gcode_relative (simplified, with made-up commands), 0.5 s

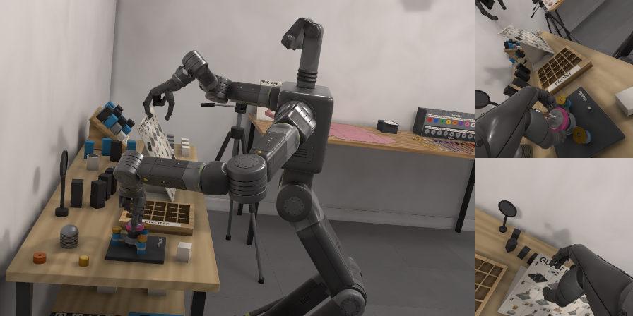R 483 -34 312, 0 0 -100, 100 3 0, 45, tips 15 17 124, 24 77 125, 7 77 126, -10 40 66, -21 40 59. L 413 378 86, 0 0 -100, -19 98 0, 45, tips 16 -15 125, 24 -75 125, 7 -75 126, -10 -43 56, -22 -42 50. Base. Camera 41 1668 690, 8 -96 -27, -98 -12 14

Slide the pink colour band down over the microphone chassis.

T1 G91 G1 X0.0 Y0.0 Z0.0 A0.0 B0.0 C0.0 S44.6
T2 G91 G1 X4.4 Y3.3 Z10.5 A0.0 B0.1 C3.5 S49.8
T2 M100 (thumb) -0.5 16.1 1.4
T2 M100 (index) 1.3 -7.3 0.3
T2 M100 (middle) 0.1 -9.3 1.6
